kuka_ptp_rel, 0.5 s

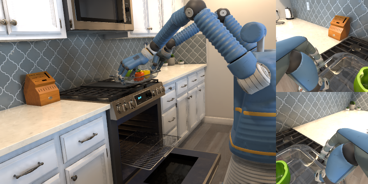R joints 148 3 24 92 -78 -49 139, 851 -196 1048, 49 18 -85, 45 -89 7, 40, tips 29 39 198, 36 112 200, 7 99 197, -22 103 194. L joints 147 5 27 91 -81 -51 140, 852 190 1049, 49 -18 -85, -46 -89 -7, 42, tips 29 -40 198, 36 -113 200, 7 -102 197, -22 -106 194. Torso joints 81. Camera -84 1539 1284, 52 -83 -20, -85 -51 -7

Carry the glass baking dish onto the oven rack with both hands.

R: PTP_REL {A1 11.05, A2 0.79, A3 0.48, A4 17.60, A5 -2.29, A6 1.16, A7 9.30}
R: GRIP(25.7)
R: SET_thumb({thumb_x -1.2, thumb_y -0.1, thumb_z 0.0})
L: PTP_REL {A1 10.73, A2 1.20, A3 0.63, A4 17.55, A5 -1.85, A6 0.21, A7 9.58}
L: GRIP(26.9)
L: SET_thumb({thumb_x -1.3, thumb_y 0.0, thumb_z 0.0})
